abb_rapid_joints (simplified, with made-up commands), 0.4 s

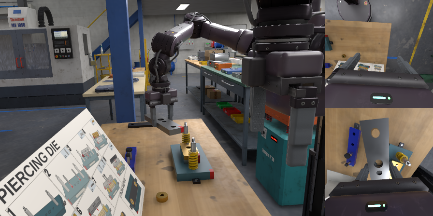R joints 116 35 -117 106 -74 16 44, 472 -156 149, 0 -1 -100, -92 -40 0, 56. L joints 15 136 -8 123 -71 43 119, 338 407 296, 0 0 -100, 3 100 0, 110. Torso joints 781. Base. Camera 508 730 431, -4 -97 -25, -100 5 -4
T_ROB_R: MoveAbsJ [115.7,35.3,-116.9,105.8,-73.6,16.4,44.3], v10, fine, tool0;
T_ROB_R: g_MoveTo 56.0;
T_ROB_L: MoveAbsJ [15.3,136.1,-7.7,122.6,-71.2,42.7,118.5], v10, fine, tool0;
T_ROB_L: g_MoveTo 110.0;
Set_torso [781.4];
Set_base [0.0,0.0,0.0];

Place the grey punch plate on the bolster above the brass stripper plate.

T_ROB_R: MoveAbsJ [121.9,33.0,-113.3,120.6,-72.3,20.0,80.4], v300, fine, tool0;
T_ROB_R: g_MoveTo 45.7;
T_ROB_L: MoveAbsJ [15.3,136.0,-7.7,122.6,-71.2,42.6,118.5], v10, fine, tool0;
Set_base [0.1,0.0,0.0];
